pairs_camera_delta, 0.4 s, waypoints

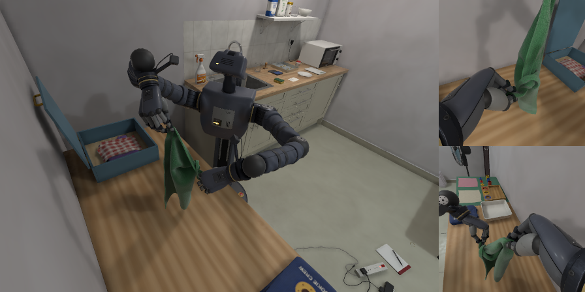R -162 -60 676, 33 74 58, -2 62 -78, 0, tips 14 43 124, 22 52 126, 3 50 125, -13 47 121, -27 49 110. L -61 121 780, -37 25 89, 87 -23 43, 0, tips 16 -44 123, 22 -53 127, 3 -45 125, -13 -47 122, -28 -49 109. Base. Camera 1690, 9 -78 -62

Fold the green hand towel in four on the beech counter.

R: position x=-1 y=-2 z=-2 rotation rx=-0.2 ry=+0.2 rz=-0.3 grip=+1 thumb thumb_x=+7 thumb_y=+42 thumb_z=-26 index index_x=-4 index_y=-27 index_z=-14 middle middle_x=+2 middle_y=-11 middle_z=-7 ring ring_x=+0 ring_y=+1 ring_z=+0 little little_x=+0 little_y=+1 little_z=+0 | L: position x=-17 y=+8 z=+13 rotation rx=+2.9 ry=-3.0 rz=-0.9 thumb thumb_x=+6 thumb_y=-39 thumb_z=-25 index index_x=-5 index_y=+30 index_z=-15 middle middle_x=+2 middle_y=+10 middle_z=-8 ring ring_x=+0 ring_y=+0 ring_z=+0 little little_x=+0 little_y=+0 little_z=+0 | base forward=+0 left=+0 turn_left=+0.0
